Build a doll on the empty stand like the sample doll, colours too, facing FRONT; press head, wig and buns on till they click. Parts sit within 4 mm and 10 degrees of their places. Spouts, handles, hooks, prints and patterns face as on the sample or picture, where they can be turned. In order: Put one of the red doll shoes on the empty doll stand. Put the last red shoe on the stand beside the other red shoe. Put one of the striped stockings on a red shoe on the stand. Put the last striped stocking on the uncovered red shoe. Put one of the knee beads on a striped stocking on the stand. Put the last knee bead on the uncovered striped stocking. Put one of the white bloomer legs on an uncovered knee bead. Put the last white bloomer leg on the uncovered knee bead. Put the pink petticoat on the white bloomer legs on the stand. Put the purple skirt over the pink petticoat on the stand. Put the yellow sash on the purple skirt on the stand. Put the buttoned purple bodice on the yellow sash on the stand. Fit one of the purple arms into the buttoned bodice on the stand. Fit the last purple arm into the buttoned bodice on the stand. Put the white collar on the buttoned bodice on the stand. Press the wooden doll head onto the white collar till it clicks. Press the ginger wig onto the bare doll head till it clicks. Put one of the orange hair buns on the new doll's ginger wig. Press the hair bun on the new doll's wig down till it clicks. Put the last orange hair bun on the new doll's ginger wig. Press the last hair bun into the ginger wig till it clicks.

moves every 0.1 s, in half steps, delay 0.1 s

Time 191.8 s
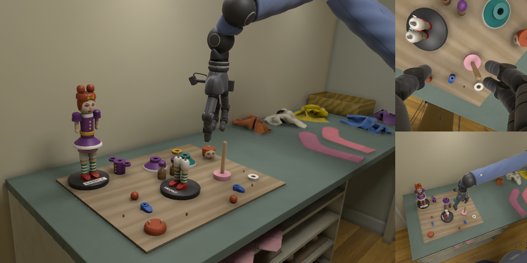C517 R520576506500600502532498595084t500441677i515547678m485548678e609458562

R540516526498498501500t500509500e536516537
R526518515498498501500t500502500i500496500m500496500
R513512505499498498500t500512498i500489498m500489498
Rt500502500i500498500m500498500
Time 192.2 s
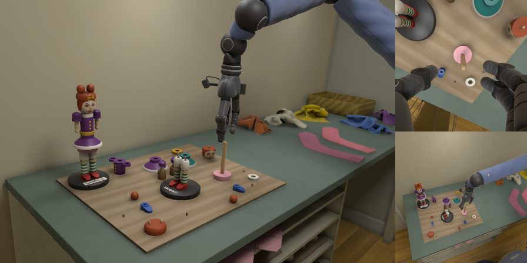C517 R529579511499600500530500595072t500451677i515544678m485544678e617460570

R501498497t500502500i500503500m500503500
hold
R501502497m500504500
R501520497
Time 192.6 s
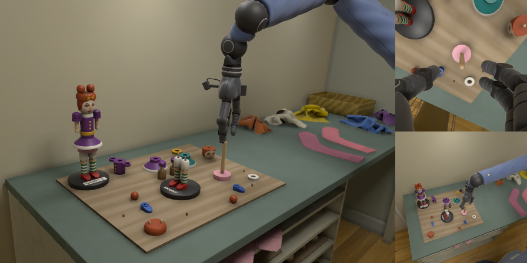C517 R529580512500600500530500595067t500454677i515543678m485543678e617461570

R500542496
R500566496
R501582497
R501588497e470548517
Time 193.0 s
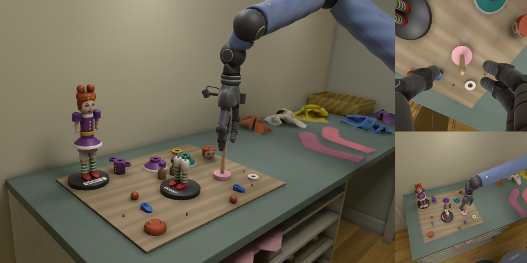C517 R529588512501600500530500595068t500454677i515544678m485545678e613465572

R501584497e471546513
R501574497e474544511
R501562497e479542511
R501544497e484532509
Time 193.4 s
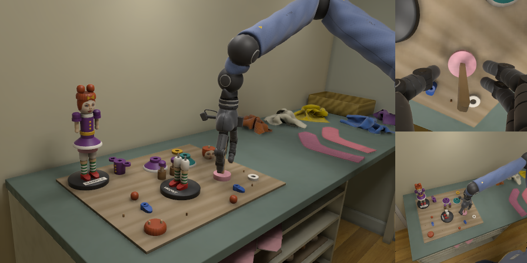C517 R529606512501600500530500595068t500454677i515544678m485545678e607475574

R501530497
R501514497
hold
hold
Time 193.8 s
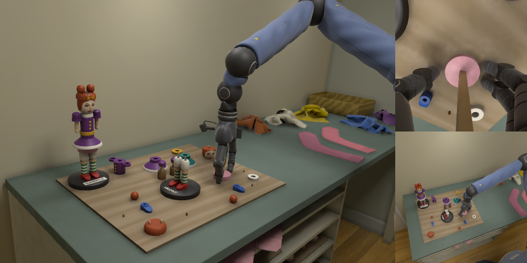C517 R529614512501600500530500595068t500454677i515544678m485545678e604479575

Rt500504500i500496500m500496500
Rt500512500i500488500m500488500
Rt500512500
Rt500503500i500499500m500498500
Rt500503499i500498499m500498499
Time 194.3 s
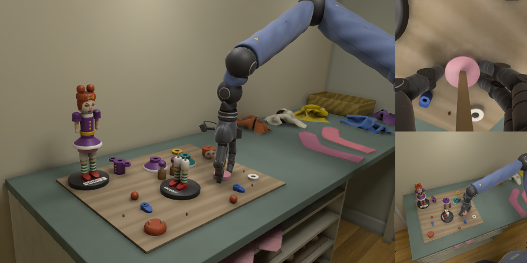C517 R529614512500600500530500595052t500462677i515537678m485536678e604479575

Rt500508498i500494499m500495499
Rt500512497i500490498m500491498
hold
Rt500512497i500490498m500491498
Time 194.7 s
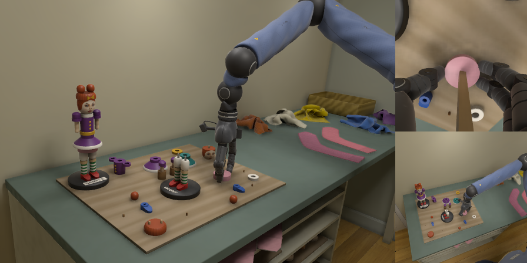C517 R529614512500600500530500595050t500464676i515536678m485536678e604479575

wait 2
R501482497
R499466494500502500500
R489448479501506502500
R475438463500510500500
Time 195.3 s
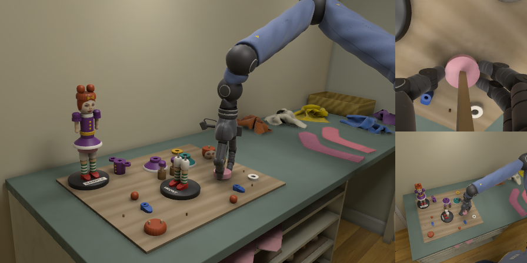C517 R529611511500600500530500595049t500464676i515536678m485535678e606477575

R464432448500510500500e476466460
R459432442500510500500e470464452
R457432436500510500500
R454436435500512500500
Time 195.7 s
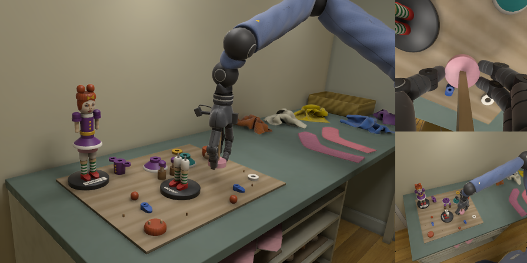C517 R522598502500600500537500593049t500464676i515536678m485535678e602470567

R452440431500514500500
R452444431500514500500
R457452436500512500500
R463464444500510500500e468488453
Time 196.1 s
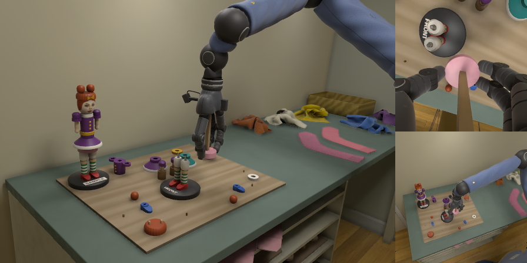C517 R513586489500600500546500589049t500464676i515536678m485535678e594465555

R473482459500508500500e474496466
R483498472500508500500e479506481
R492502486e487508495
hold
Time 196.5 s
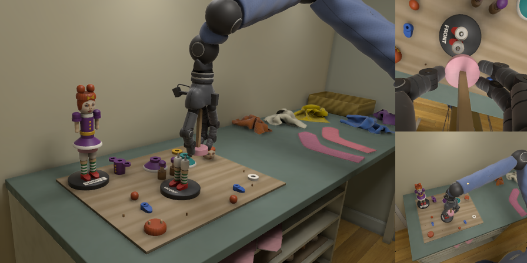C517 R506581480501600500551500586049t500464676i515536678m485535678e588463547

hold
hold
R487500506
R469502514501502502500
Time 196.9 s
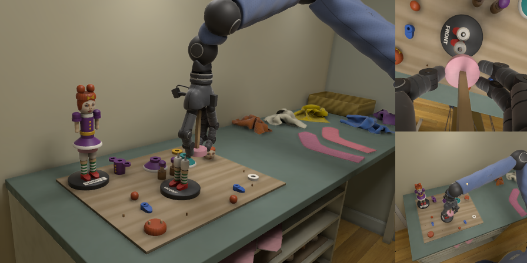C517 R506582480501600500552500585049t500464676i515536678m485535678e588463547

R461504520
R461504520503502501500
R469506514
R481508506
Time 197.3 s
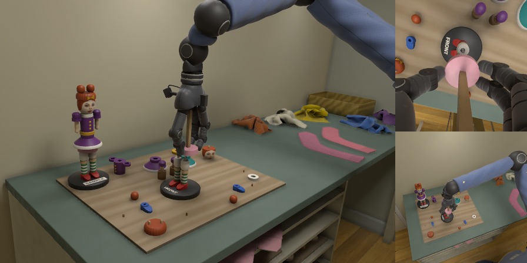C517 R499583484500600500553500585049t500464676i515536678m485535678e585465546

R492506501
hold
hold
hold
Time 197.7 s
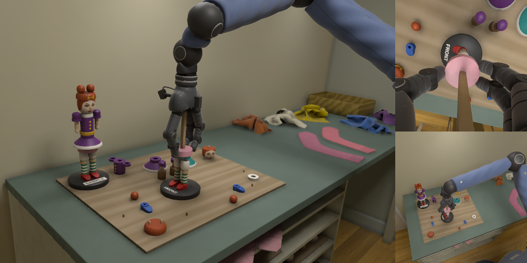C517 R496584485500600501553499585049t500464676i515536678m485535678e583466545

R501500497
R501504497
R502508499
R502508499
R501504497
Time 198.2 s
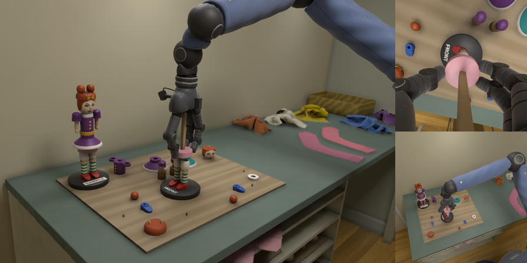C517 R496586485500600501553499585049t500464676i515536678m485535678e583467545

hold
hold
hold
R501506497
R499512498
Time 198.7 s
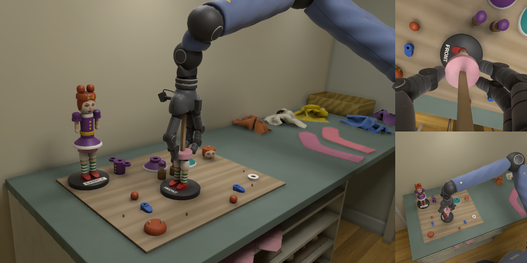C517 R496586485500600501553499585049t500464676i515536678m485535678e583467545

R501510497
R501502497
hold
hold
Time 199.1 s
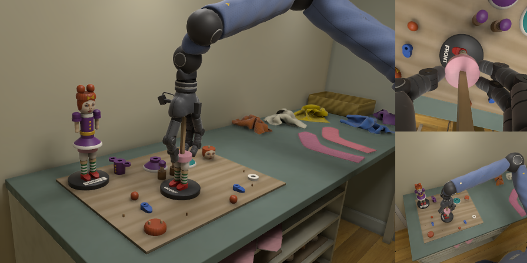C517 R496589485500600501553499585049t500464676i515536678m485535678e582468545

Rt500506499i500495499m500495499
Rt500499500i500499500m500499500
Rt500498500i500502500m500502500
Rt500498500i500503500m500503500
Rt500497500i500504500m500504500
Rt500494500i500506500m500506500
hold
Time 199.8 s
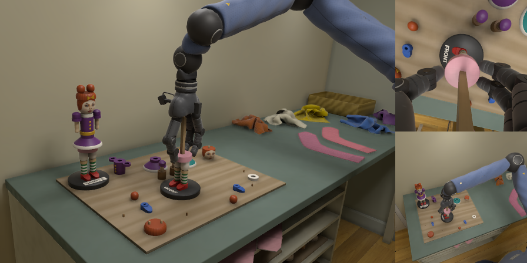C517 R496588485500600501553499585055t500461676i515538678m485538678e582468545

hold
hold
hold
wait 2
R498480505
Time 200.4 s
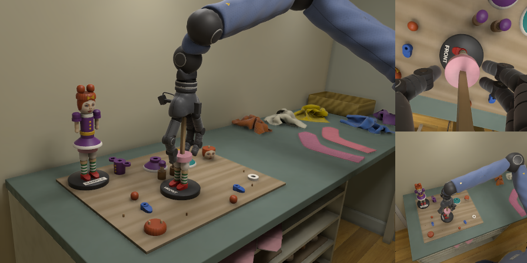C517 R496588485500600501553499585065t500456676i515543678m485543678e582468545

R490462517t500504500i500496500m500496500
R475460544t500505500i500495500m500495500e511484500
R462472567e505494502
R455490581t500505500i500495500m500495500e499508507
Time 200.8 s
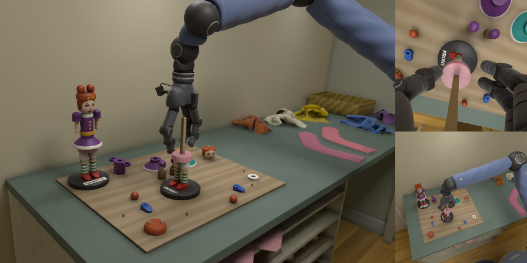C517 R492583491500600501553499585058t500459676i515540678m485539678e584466545

R454506584500500500500t500505500i500495500m500496500e492520508
R455524581i500495500m500496500e486528508
R457536576t500504500i500497500e482534508
R461548570501500502500t500513497i500491498m500490498
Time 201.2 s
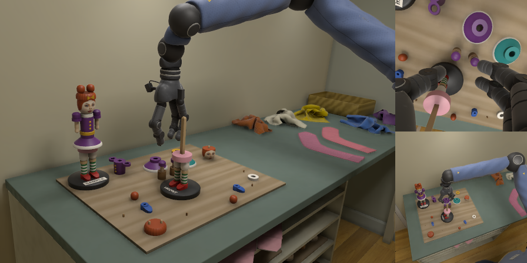C517 R483585509501600500553500585048t500464676i515535678m485535678e584468547

R465554564t500504500i500497500m500497500
R470556557t500498501i500501501m500501501
R474548544i500504501m500504501
R483538527501498502500
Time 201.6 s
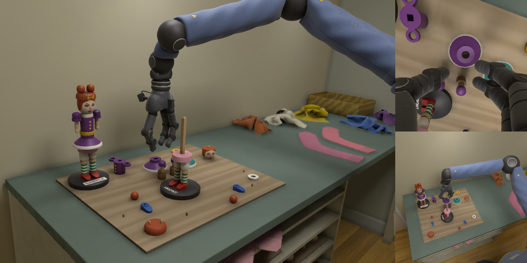C517 R475597522500600500553500585041t500468676i515532678m485532678e579476549

R492528512t500498500i500501500
R498514505
hold
hold
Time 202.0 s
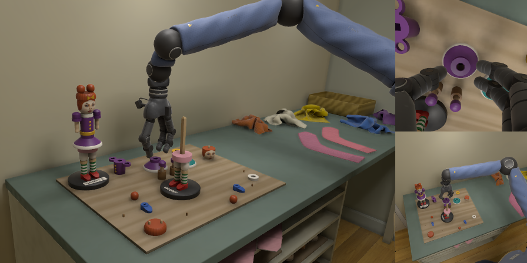C517 R473602525500600500552500585046t500465677i515534678m485533678e577481550

hold
R500514496
R499530494
R499534494
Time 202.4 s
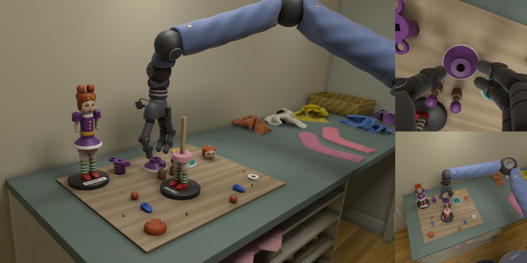C517 R473604525500600500552500585046t500465677i515534678m485533678e577481550

R500524496
hold
hold
R501496497
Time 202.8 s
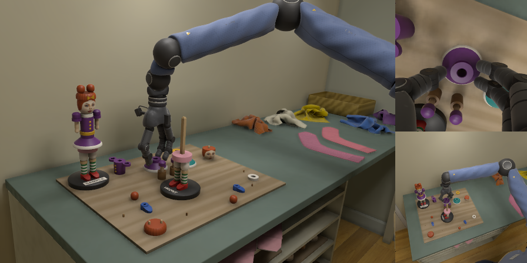C517 R473609525500600500552500585046t500465677i515534678m485533678e576485551

Rt500505500i500496500m500496500
Rt500512500i500488500m500488500
Rt500512500i500488500
Rt500504500i500497500m500497500
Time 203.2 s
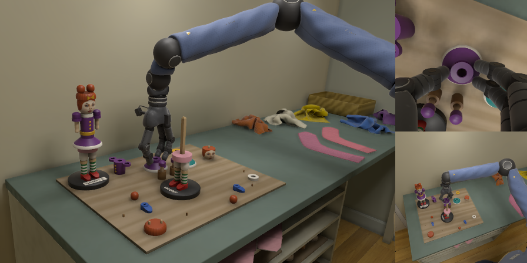C517 R473609525500600500552500585033t500472677i515527678m485527678e576485551

Rt500502498i500499499m500501499
Rt500506497i500497498m500498498
Rt500509496i500494497m500495498
Rt500507498
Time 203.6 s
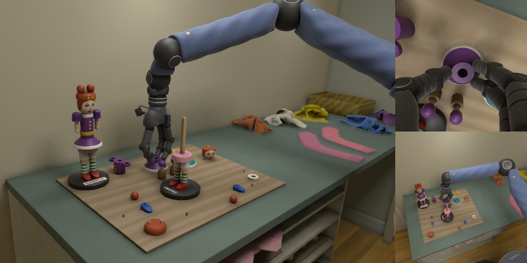C517 R473609525500600500552500585030t500474676i515527678m485526677e576485551

Rt500508498i500492498m500494499
hold
hold
R501480497t500505499i500495499m500497499
R504458494
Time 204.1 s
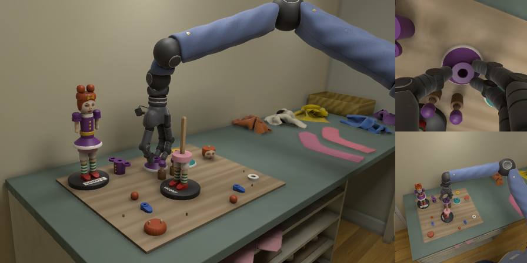C517 R473609525500600500552500585029t500474676i515526678m485525677e576485551

R511432484
R519416474
R523402464
R528398459e523440477
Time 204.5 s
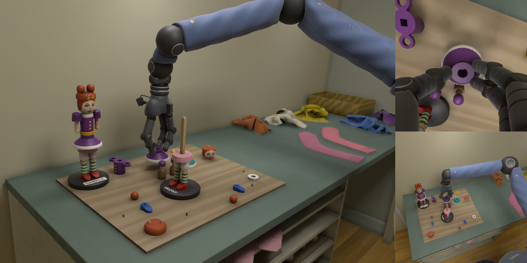C517 R475597522499600500552501585030t500474676i515526678m485525677e579478550

R529396457t500507498i500494499m500495499
R529396457t500508497i500493498
R529398457m500494499
R529400457t500509497i500492498
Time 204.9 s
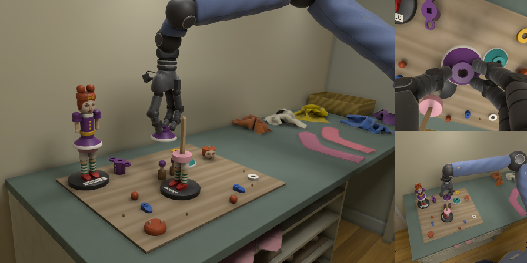C517 R481576514499600500552500585029t500474676i515526678m485525677e586465546

R532402453
R535406445m500493498e529438461
R543414438e536430452
R548424431e535440461
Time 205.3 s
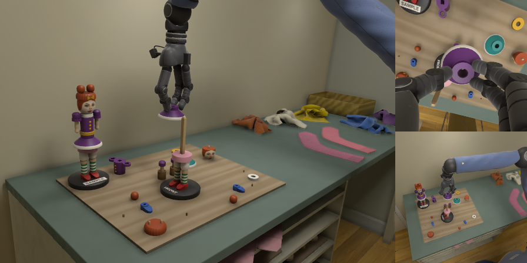C517 R487556505499600500552501585029t500475676i515526678m485525678e593453541

R556448423
R558472418499498498500
R554494419
R548508426
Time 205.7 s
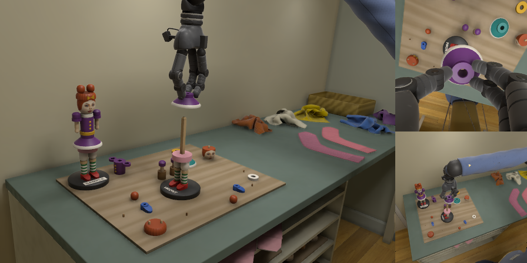C517 R498545490499600501552500586029t500475676i515526678m485525678e600443536

R535518445
R522520466t500508498m500494498
R511512484
R504504494t500506499i500494499m500496499
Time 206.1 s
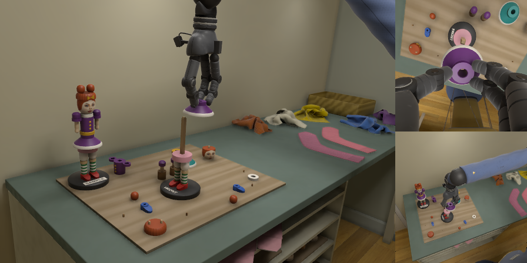C517 R506548479500600501552500586029t500475676i515526678m485525678e601443537

hold
hold
R485498506i500494498
R469500518
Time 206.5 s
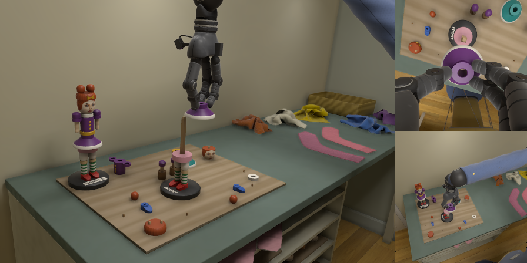C517 R506549478500600500551500586029t500474677i515526678m485525678e600443537

R458502523
R459502522503500501500
R469506518
R481510511
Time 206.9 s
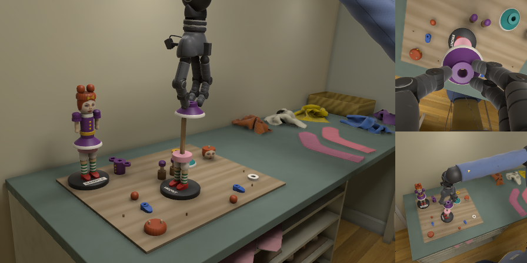C517 R499549483500600500551500586029t500474677i515526678m485525678e597445535

R491506504
hold
R501498497501500502500
hold
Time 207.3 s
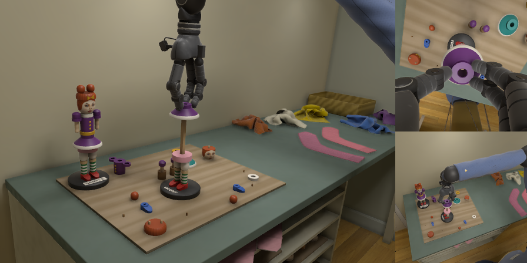C517 R496551485500600501551499586029t500474677i515526678m485525678e595446534

hold
R502500495
R502504495498500501500
R502508495
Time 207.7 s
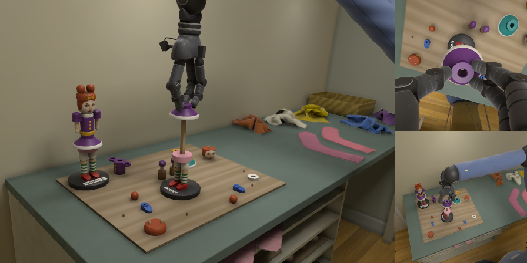C517 R496551485499600501551500586029t500474677i515526678m485525678e595446535

R501512497e495506502
R501526497
R501540497
R499554498
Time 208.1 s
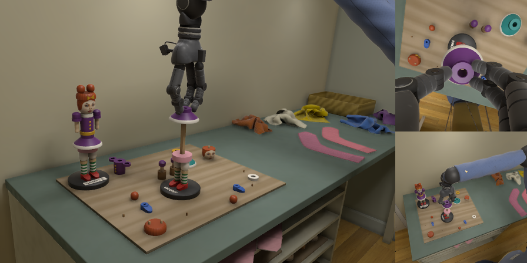C517 R496555485499600500551500586029t500474677i515526678m485525678e595447536

R499558498
R501560497
R501558497
R501556497
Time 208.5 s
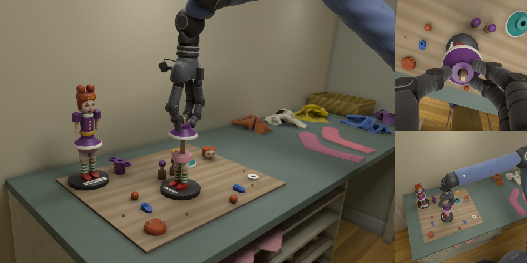C517 R496567485499600500551500586029t500474677i515526678m485525678e591454539

R501550497
R502536499
R502522499t500505498i500496499m500497499
R501510497t500502500i500498500m500499500
